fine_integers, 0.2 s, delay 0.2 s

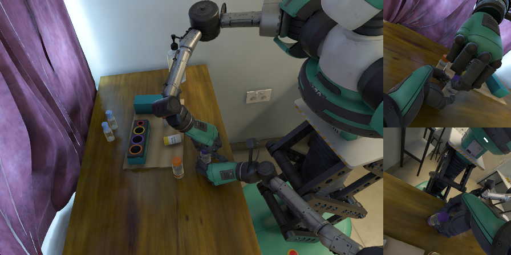R 394 -95 850, 1 -2 -100, -95 30 -1, 20, tips 16 26 125, 25 62 125, 6 61 125, -10 43 56, -22 42 51. L 396 -94 800, 15 -89 -42, -98 -17 1, 27, tips 15 -23 124, 24 -65 125, 6 -65 125, -10 -43 56, -22 -42 51. Base. Camera 548 428 1508, -15 -68 -72, -96 27 -6
39401,-9518,84977,18491,-25306,368,2009,1561,2644,12462,2503,6217,12542,630,6090,12518,-1030,4279,5557,-2201,4215,5080,39580,-9365,79972,16804,-14038,10607,2655,1542,-2337,12442,2390,-6484,12544,554,-6498,12537,-977,-4280,5605,-2184,-4170,5062,0,0,0

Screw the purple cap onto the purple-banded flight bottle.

39910,-9584,84697,6200,-30749,224,525,1769,4531,11972,2243,5045,12166,600,5482,12317,-1068,4229,5596,-2153,4188,5136,39562,-9496,79913,16801,-14043,10611,1210,1782,-5432,11439,2138,-4759,11937,526,-5190,12030,-987,-4302,5602,-2149,-4173,5052,0,14,0
